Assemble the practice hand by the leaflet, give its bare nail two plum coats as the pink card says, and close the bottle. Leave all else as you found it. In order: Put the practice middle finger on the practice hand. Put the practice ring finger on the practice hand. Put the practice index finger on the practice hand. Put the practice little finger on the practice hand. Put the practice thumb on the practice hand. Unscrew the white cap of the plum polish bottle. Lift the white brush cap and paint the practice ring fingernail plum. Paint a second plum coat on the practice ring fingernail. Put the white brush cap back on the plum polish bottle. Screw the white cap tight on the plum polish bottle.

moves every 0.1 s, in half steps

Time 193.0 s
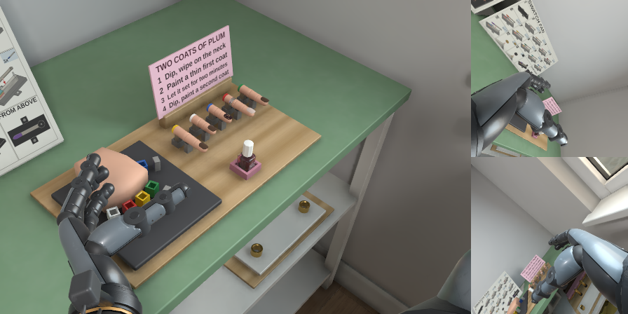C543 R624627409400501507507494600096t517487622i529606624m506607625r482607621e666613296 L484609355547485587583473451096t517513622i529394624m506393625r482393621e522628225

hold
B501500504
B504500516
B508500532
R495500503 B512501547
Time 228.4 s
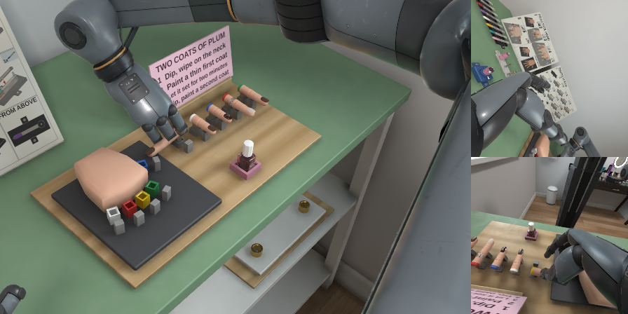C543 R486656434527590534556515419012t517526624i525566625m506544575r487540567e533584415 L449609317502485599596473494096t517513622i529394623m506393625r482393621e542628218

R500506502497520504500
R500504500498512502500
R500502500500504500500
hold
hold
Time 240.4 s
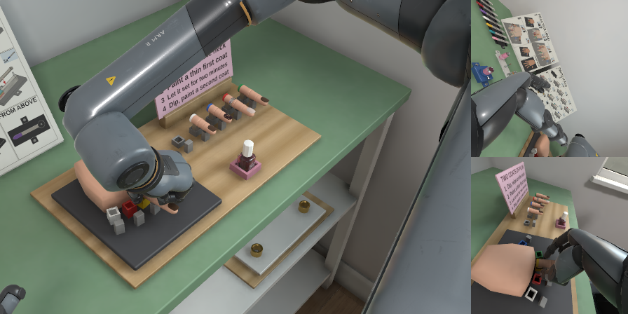C543 R481661399471593520582513556013t517526624i525567625m506544572r487541565e533570417 L449609317502485599596473494096t517513622i529394623m506393625r482393621e542628218

hold
R500494500m500500502r500500501
R500484500r500500501
R503470505
R510460512504502501500
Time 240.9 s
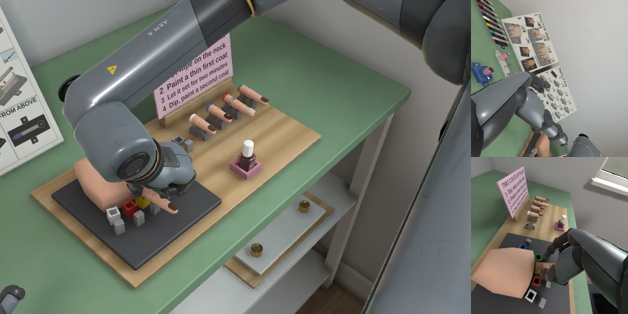C543 R481657399471593521582513556013t517526624i525567625m506544574r487540566e534568418 L449609317502485599596473494096t517513622i529394623m506393625r482393621e542628218

R520462528511502506500
R535474548519504509500
R546484566526504512500
R552488576530506513500
R554492580527506510500
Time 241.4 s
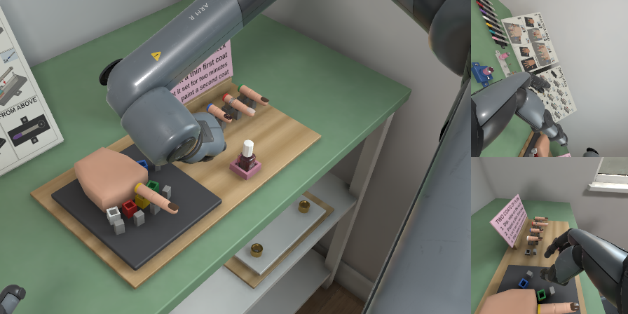C543 R492650416463583541583510555013t517526624i525567625m506544575r487540567e544561423 L449609317502485599596473494096t517513622i529394623m506393625r482393621e542628218

R553498582521506508500
R551504585514506502500
R548510589507506495500
R548516591500506490500
R546520591496506487500
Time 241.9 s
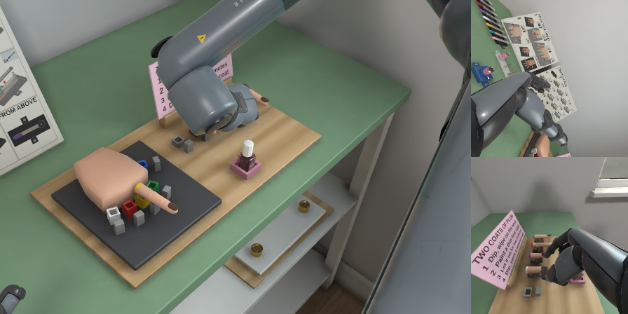C543 R505652439466580549586504552013t517526624i525567625m506544575r487540567e558558427 L449609317502485599596473494096t517513622i529394623m506393625r482393621e542628218

R542520586492506487500
R537522581488504484500
R529520568490504486500
R521514546493504491500
R512506526495502493500e498498500
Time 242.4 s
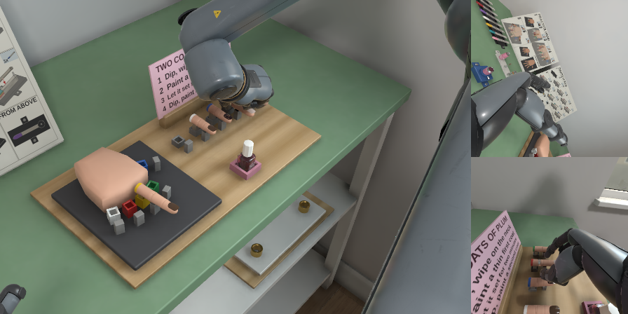C543 R515658459479588543588497548013t517526624i525567625m506544575r487540567e565559429 L449609317502486599596473494096t517513622i529394623m506393625r482393621e542628218

hold
hold
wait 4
R500500500
hold
hold
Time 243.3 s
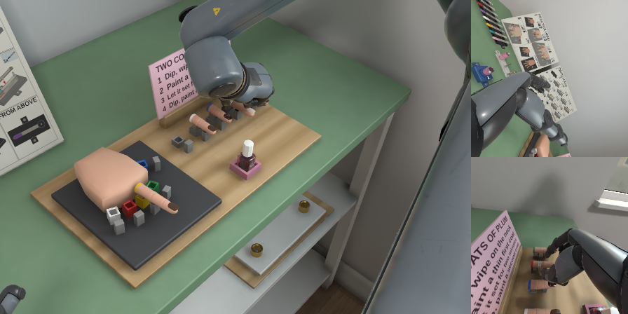C543 R515658460480588543588497548013t517526624i525567625m506544575r487540567e565559428 L449609317502485599596473494096t517513622i529394623m506393625r482393621e542628219

R502506512
R502510523502498500500
R503518521
R502524512
R501524506
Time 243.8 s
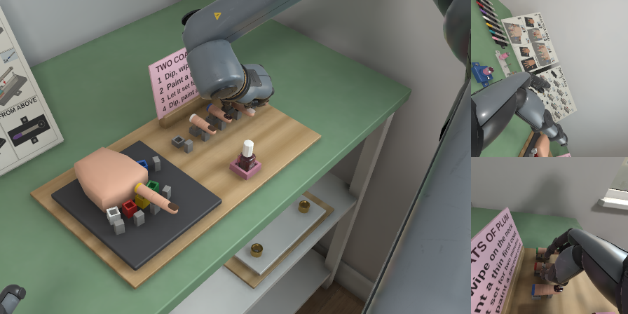C543 R515662464480588544587496548013t517526624i525567625m506544575r487540567e564561428 L449609317502485599596473494096t517513622i529394623m506393625r482393621e542628219

R500522502
R498512500
hold
hold
Rt500504500i500497500
Rt500506500i500495500
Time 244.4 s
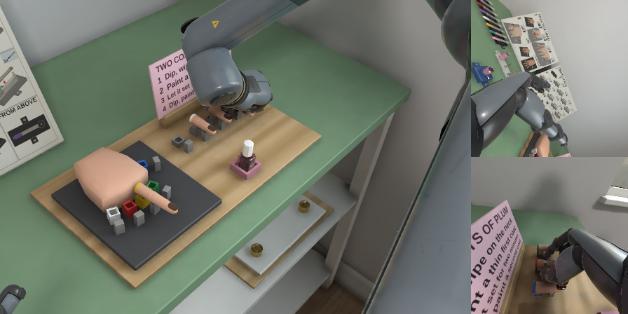C543 R515664464479588544587496548012t517527624i525566625m506544575r487540567e563563428 L449609317502485599596473494096t517513622i529394623m506393625r482393621e542628219

hold
Rt500505500i500495500
Rt500505500i500495500
Rt500501500i500499500
Rt501506498i500495498r500500499
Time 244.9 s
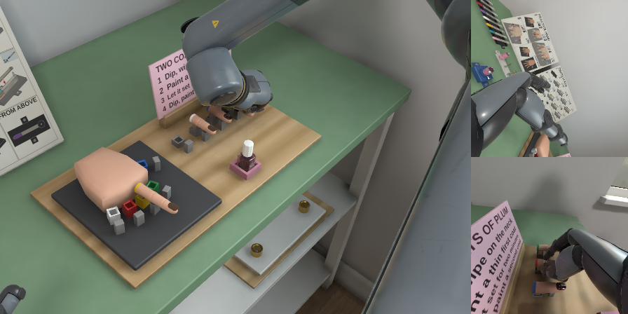C543 R515664464479588544587496548004t517532624i525561626m506544575r487540567e563562428 L449609317502485599596473494096t517513622i529394623m506393625r482393621e542628219

Rt501511496i499489496m500500497r500500497
Rt502515494i499485494
Rt502514495m500500497r500500497
Rt503514496m500500497r500500497
Ri499486495m500500497r500500497
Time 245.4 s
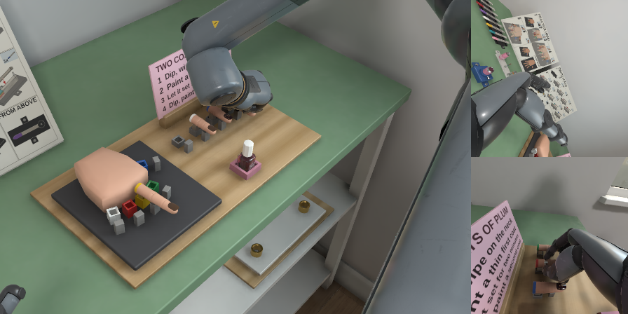C543 R515664464479588544587496548002t516534623i525560624m506544571r487540562e563563428 L449609317502485599596473494096t517513622i529394623m506393625r482393621e542628219

Rm500500497r500500497
hold
Rm500500497r500501497
R502488500
R502474498
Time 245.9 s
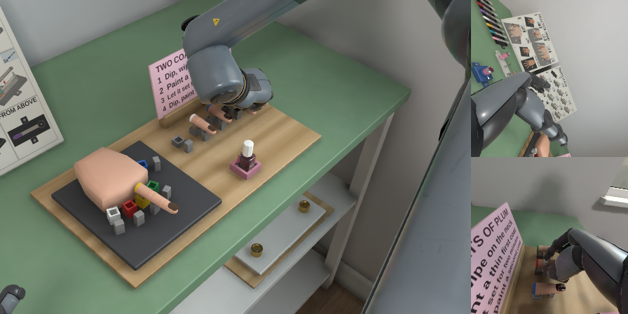C543 R515664464480588544587496548002t516534623i525560625m506544566r487541558e563562428 L449609317502485599596473494096t517513622i529394623m506393625r482393621e542628219

R501460496m500500497r500501499
R499452492
R490452472500502500500
R480456450
R465472429500504500500
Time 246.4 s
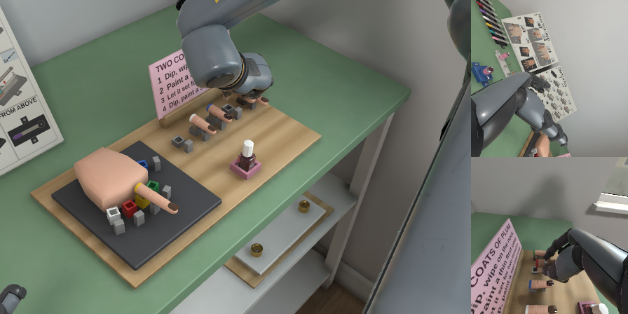C543 R513651456480588544588497547001t516534623i525560625m506544563r487542557e567556428 L449609317502485599596473494096t517513622i529394623m506393625r482393621e542628219

R456490414500504500500
R453500407500504500500e433508489
R453500405500506500500e431512487
R453500403
R453500403500504500500t505514495i499485494m500501500r500501499
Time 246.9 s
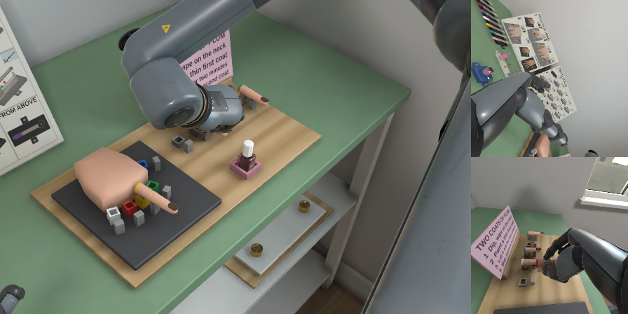C543 R501650432481588544590497544001t516534623i525560625m506544563r487542557e550559425 L449609317502485599596473494096t517513622i529394623m506393625r482393621e542628218

R453500405500504500500
R453500407500504500500
R453500405500504500500e426512459
R455500407500504500500e418492446
R459500416500504500500e421486440
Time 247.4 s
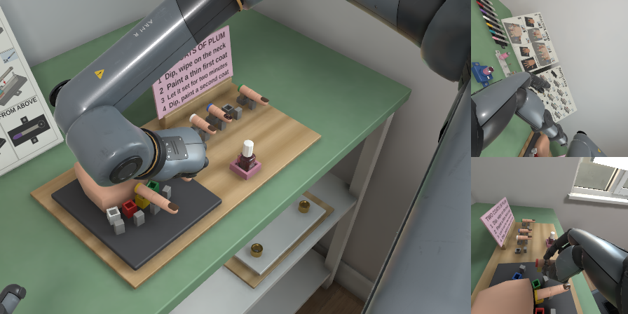C543 R487650403483587546592497540002t517534623i525560625m506545563r486543556e529563414 L449609317502485599596473494096t517513622i529394623m506393625r482393621e542628218

R465500429500504500500e438484445
R470502448e455494456
R475506467
R475512480
R474514486500502500500
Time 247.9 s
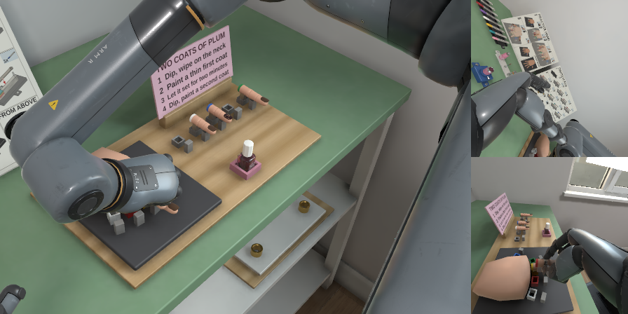C543 R479652392484588546592496538002t517534623i525560625m506545563r486543556e517563403 L449609317502485599596473494096t517513622i529394623m506393625r482393621e542628218

R476514488
R479514490
R487508496
R496502499
hold
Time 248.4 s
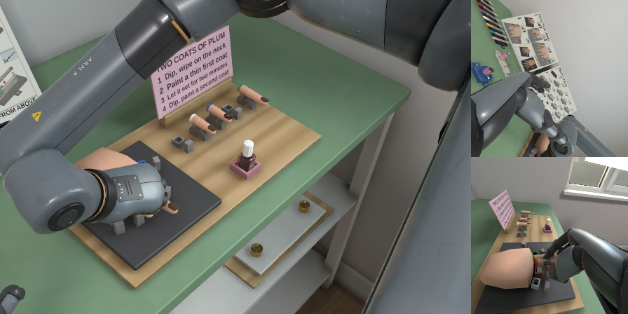C543 R475655391485587546593496537002t517534623i525560625m506545563r486543556e514566400 L449609317502485599596473494096t517513622i529394623m506393625r482393621e542628218

hold
hold
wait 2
R502500502498500500500
R501502506494500499500
R503506509494502499500
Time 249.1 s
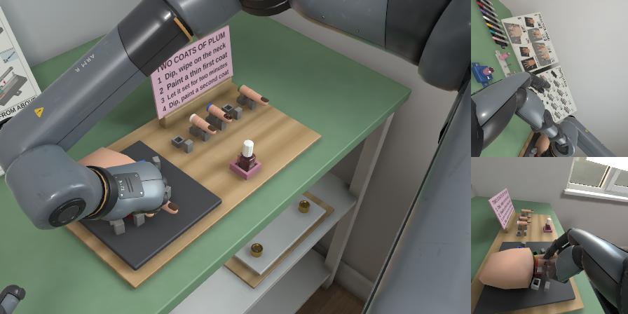C543 R476655391485589544593497537002t517534623i525560625m506545563r486543556e515566401 L449609317502485599596473494096t517513622i529394623m506393625r482393621e542628218

R503508509494502497500
R501508504
R500506500498500500500
R500506500
R500506500
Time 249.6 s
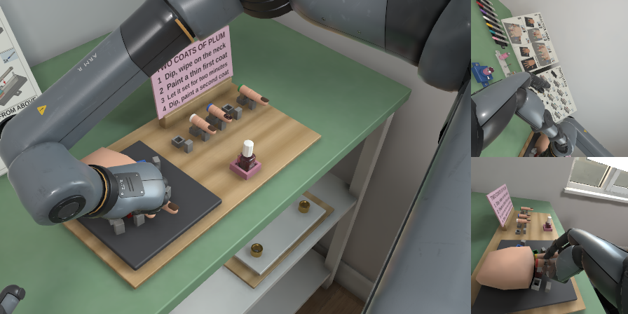C543 R476657392486590542593497537002t517534623i525560625m506545563r486543556e515568401 L449609317502485599596473494096t517513622i529394623m506393625r482393621e542628218

R500506500
R500506500
R500508500
R500510500
R500510500
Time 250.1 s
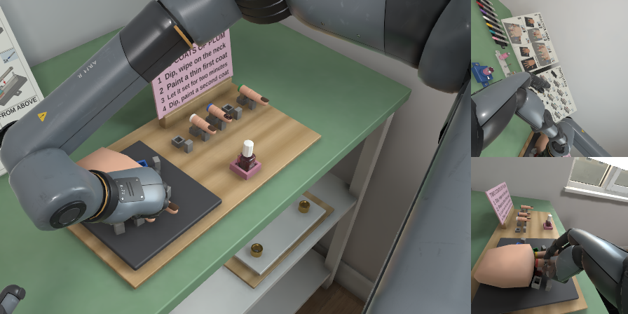C543 R476659392486590542593497537002t517534623i525560625m506545563r486543556e515569401 L449609317502485599596473494096t517513622i529394623m506393625r482393621e542628218

R500510500
R500510500
R500510500
R500508500
hold
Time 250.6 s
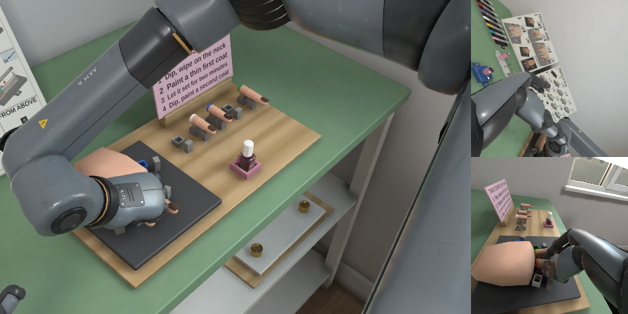C543 R476662392486590542593497537002t517534623i525560625m506545563r486543556e515571400 L449609317502485599596473494096t517513622i529394623m506393625r482393621e542628218

hold
Rt503511497i499489496
Rt501504499i500496499
Rt500499500i500501500
Rt500499500i500501500
Rt500498500i500502500
Rt500498500i500502500
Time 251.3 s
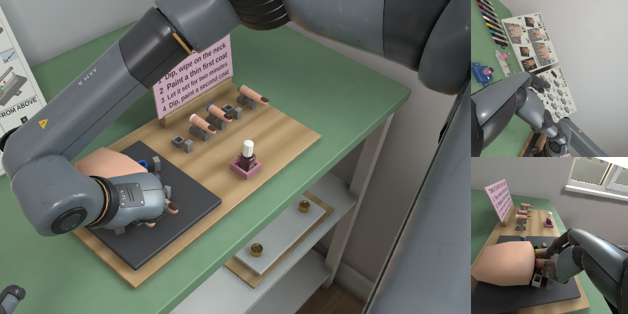C543 R476662392486590542593497537005t516532623i525562625m506545563r486543556e515571400 L449609317502485599596473494096t517513622i529394623m506393625r482393621e542628218

Rt500495500i500504500m500500502r500499502
Ri500505500m500499506r500499505
R500500500i501506500m500498507r500499505
Ri501507500m500499507r500499505
Ri501506501m500500505r500499505
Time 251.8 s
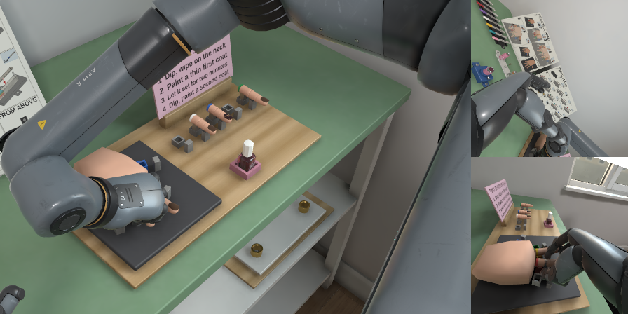C543 R475662392486590542593497537011t516527623i525565624m506543572r487541563e515571400 L449609317502485599596473494096t517513622i529394623m506393625r482393621e542628218

Ri501506501m500501504r500499504
R502498502i501506502r500499503
R502486502i501507502
R504472503
R507462507
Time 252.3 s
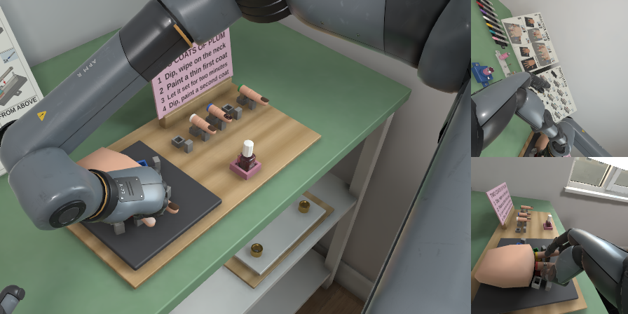C543 R476658392486590542593497537015t516527623i526571626m506544575r487540566e515569401 L449609317502485599596473494096t517513622i529394623m506393625r482393621e542628218

R513458516502500502500i500498500
R526468537507498507500i500495499
R541482558512496512500
R553488572513496516500
R560490579513496516500
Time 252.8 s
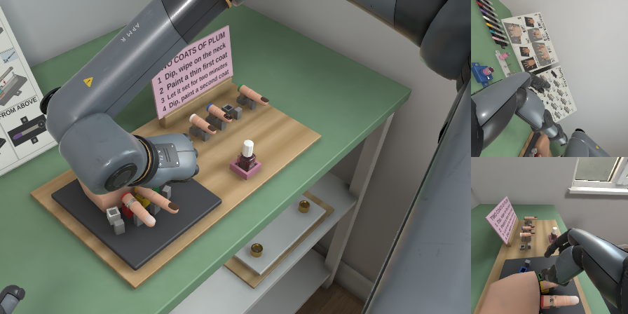C543 R486651407475584549592504540013t516526623i525567625m506544575r487540566e525559411 L449609317502485599596473494096t517513622i529394623m506393625r482393621e542628218

R559492583512496514500
R557494582510496514500
R557498584506496511500
R557502584501496508500
R555508586497496506500
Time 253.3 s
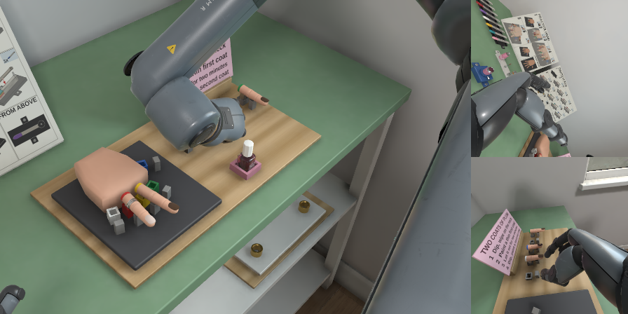C543 R501650430464578552589512544013t516526623i525567625m506544575r487540566e545552422 L449609317502485599596473494096t517513622i529394623m506393625r482393621e542628218

R553510586493496503500
R553512586490496500500e576482517
R553514586488496498500e577486513
R551516585484496497500e583502512
R550518587482496497500e586508508
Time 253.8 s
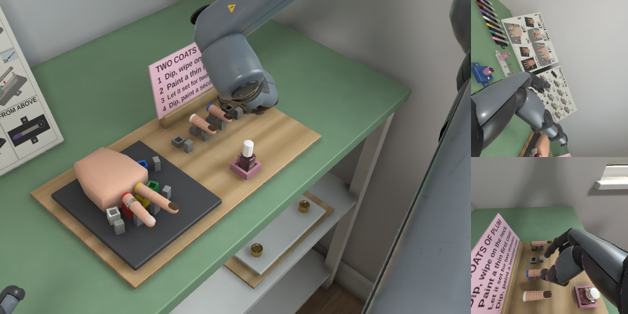C543 R514654452463582542587516546013t516526623i525567625m506544575r487540566e567549427 L449609317502485599596473494096t517513622i529394623m506393625r482393621e542628218

R547518583484494497500
R540516576484494497500
R530512554488496498500
R518508535492498499500
R510504516
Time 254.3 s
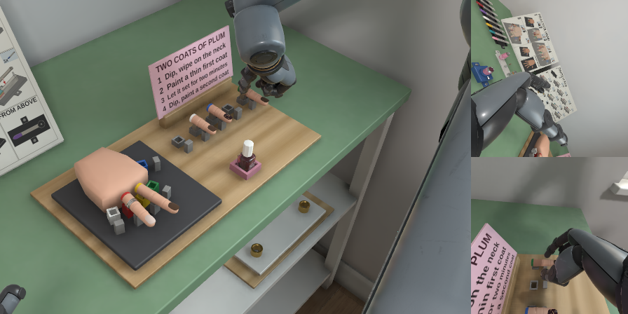C543 R524658470463588530586520547013t516526623i525567625m506544575r487540566e579551427 L449609317502485599596473494096t517513622i529394623m506393625r482393621e542628218

hold
hold
hold
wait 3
R498502510500502498500
R495508517
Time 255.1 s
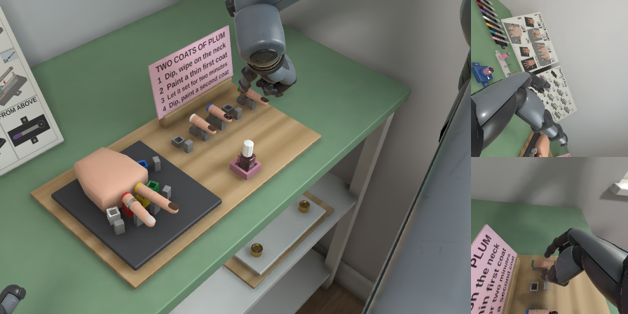C543 R524658470464588530586519547013t516526623i525567625m506544575r487540566e578551427 L449609317502485599596473494096t517513622i529394623m506393625r482393621e542628218

R495516515
R499524508
R501524504
R500520502502500500500
hold
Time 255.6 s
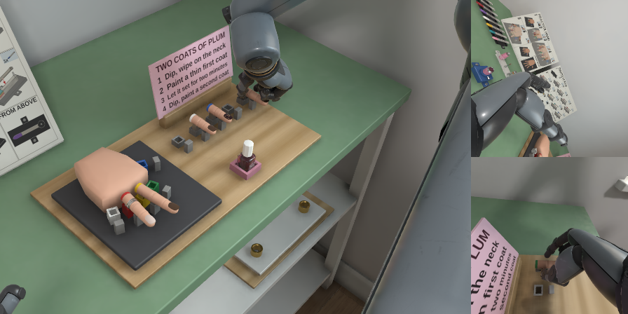C543 R523664473464588531586519547013t516526623i525567625m506544575r487540566e574554428 L449609317502485599596473494096t517513622i529394623m506393625r482393621e542628218

R500502500
hold
hold
Rt501504500i500496500
hold
R502500500i499496500
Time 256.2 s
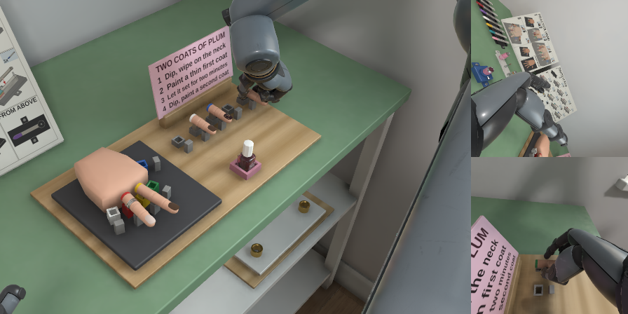C543 R523664473464588531586519547008t517530623i525564625m506544575r487540566e574554428 L449609317502485599596473494096t517513622i529394623m506393625r482393621e542628218

Rt500503500i500496500
Rt500503500i500496500
Rt500503500i500495500
Rt500501500i500498500
Rt501507498i500493497m500500499r500500499
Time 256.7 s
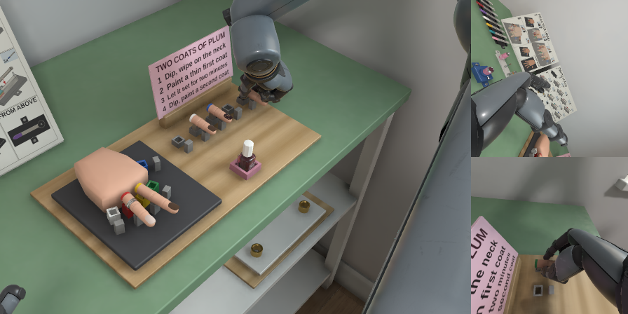C543 R523664473464588531586519547005t517531624i525560625m506544575r487540566e574554428 L449609317502485599596473494096t517513622i529394623m506393625r482393621e542628218

Rt501513496i499488495m500500497r500500497
Rt502515495i499487494
Ri499487495m500500497r500500497
Rm500500497r500500497
Rm500500497r500500497
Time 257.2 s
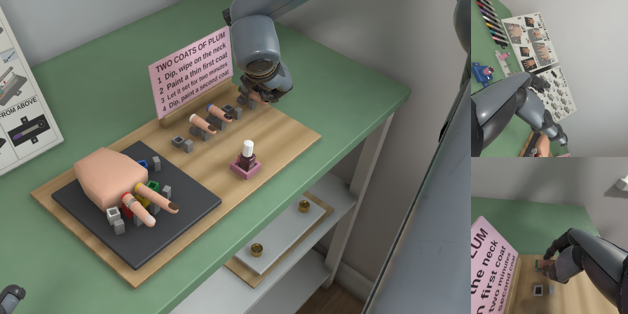C543 R523664473464588531586519547002t516533623i525559624m506544570r487540562e574554428 L449609317502485599596473494096t517513622i529394623m506393625r482393621e542628218

Rm500500497r500500497
hold
Rm500500497r500501497
R500494498
R498482498m500500497
R498470500r500501499
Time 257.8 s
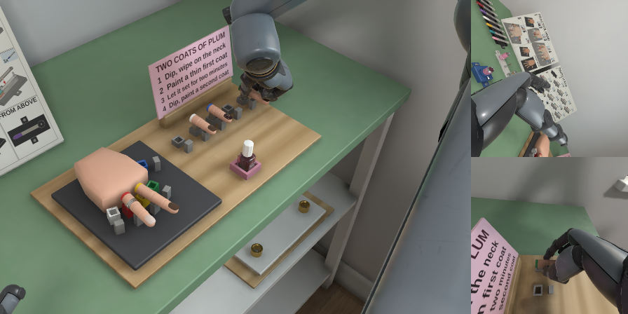C543 R523663473464588531586519547002t516533623i525559624m506544565r487541557e575553428 L449609317502485599596473494096t517513622i529394623m506393625r482393621e542628218

R500462498
R498456488
R491450470500496500500
R478458450500492500500e513478494
R465478427500490500500e488486498
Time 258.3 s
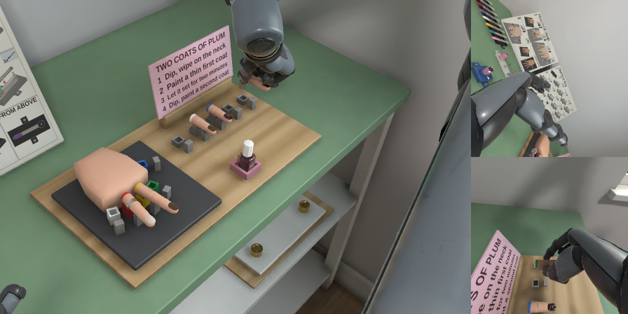C543 R521651466463588530585519549002t516533623i525559624m506544564r487542557e581548427 L449609317502485599596473494096t517513622i529394623m506393625r482393621e542628218

R458494414500486498500e476490500
R454498409500486498500e465498502
R454500409500486500500e459496501
R457502408500486500500
R457500408500486500500
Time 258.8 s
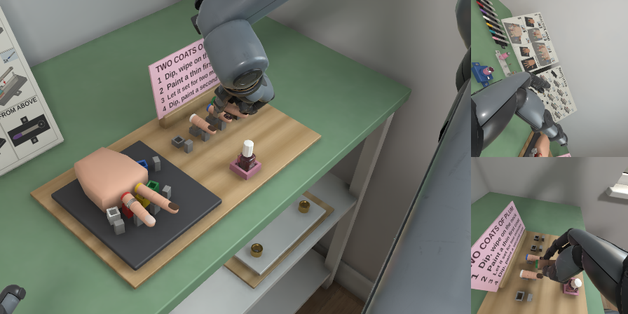C543 R510650444460588526578518559002t516533623i525559624m506544564r487542557e571547427 L449609317502485599596473494096t517513622i529394623m506393625r482393621e542628218

R454498409500486500500t505513496i499486495m500501499r500501499
R454500409500484500500
R454500409500484500500
R457500416498486500500e430504484
R463502427498490500500
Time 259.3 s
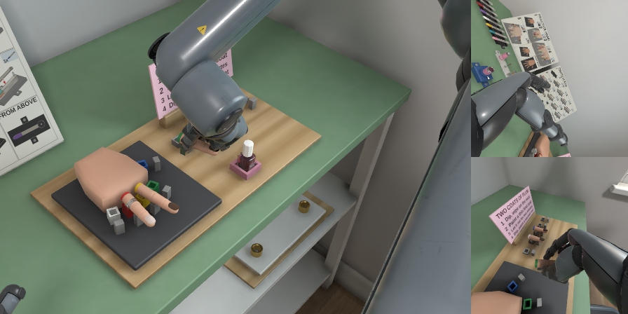C543 R496650416457588519568518571003t517533623i525559625m506545563r486543556e553548424 L449609317502485599596473494096t517513622i529394623m506393625r482393621e542628218

R470502446500492500500
R476506464500492500500
R478510476
R477514482500496500500
R476514486
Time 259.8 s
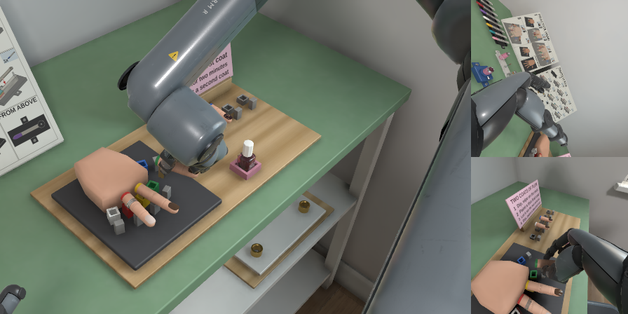C543 R489652406456588517564518574003t517533623i525559625m506545563r486543556e542551421 L449609317502485599596473494096t517513622i529394623m506393625r482393621e542628218

R477514490
R483510495498498502500
hold
R500500500
hold
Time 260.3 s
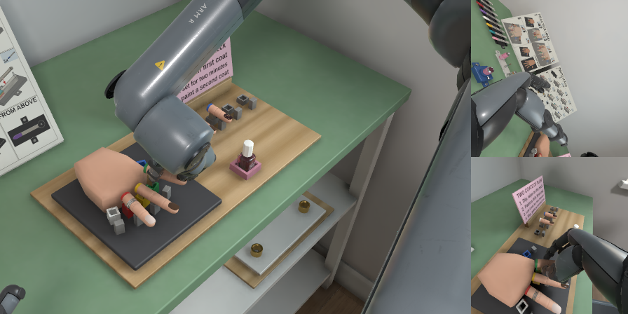C543 R485655404455588516563519575003t517533623i525559625m506545563r486543556e539553420 L449609317502485599596473494096t517513622i529394623m506393625r482393621e542628218

hold
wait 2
R500500500
hold
Rt502514496
hold
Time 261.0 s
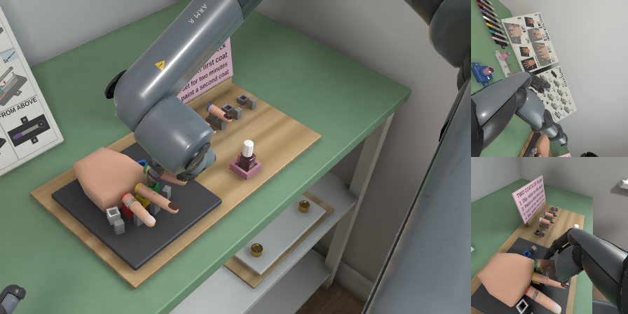C543 R485655404455588516563519575003t517533623i525559625m506545563r486543556e539553420 L449609317502485599596473494096t517513622i529394623m506393625r482393621e542628218

R500500502502500498500
R501502504503498496500
R501504506503498496500
R499506506503500496500
R499508504503500496500
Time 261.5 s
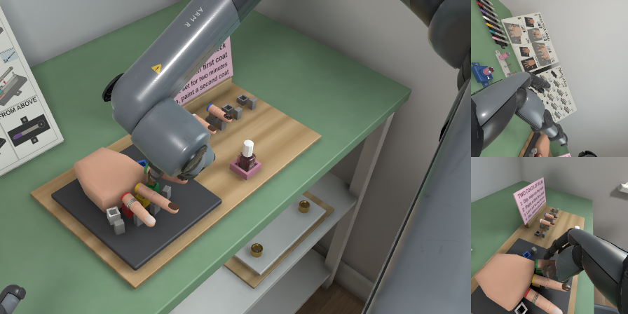C543 R485656406458589517563515576002t516533623i525559625m506545563r486543556e538554419 L449609317502485599596473494096t517513622i529394623m506393625r482393621e542628218

R500506502
R500506500
R500506500
R502506500
R500506500
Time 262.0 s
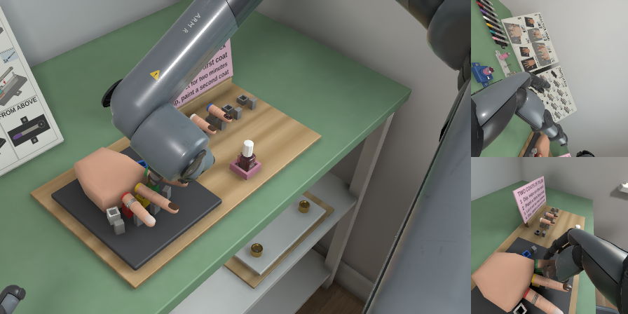C543 R485658406458589518563515576002t516533623i525559625m506545563r486543556e537555419 L449609317502485599596473494096t517513622i529394623m506393625r482393621e542628218

R500508500
R500510500
R500510500
R500510500
R500510500
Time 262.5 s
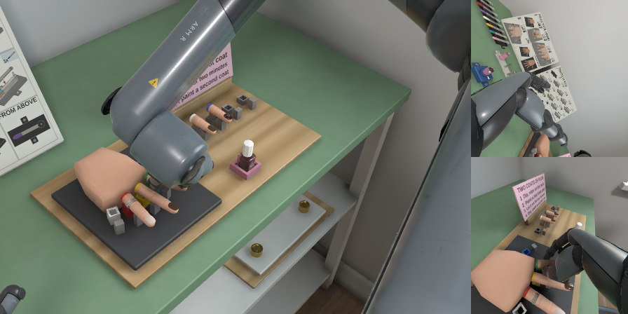C543 R485660406458589518563515576002t516533623i525559625m506545563r486543556e536557419 L449609317502485599596473494096t517513622i529394623m506393625r482393621e542628218

R500510500
R500506500
Rt505514496
R500502500
hold
